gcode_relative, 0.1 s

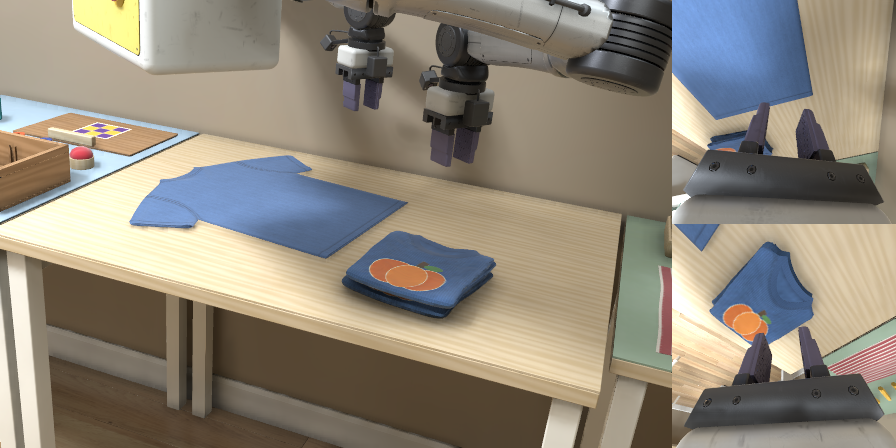R 400 -150 979, 0 0 -100, 100 0 0, 36. L 451 171 979, 0 0 -100, 100 0 0, 36. Base. Camera -404 -998 1325, 53 76 -38, 83 -55 8

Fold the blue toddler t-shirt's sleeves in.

M100 (base) 0.0 0.0 3.2
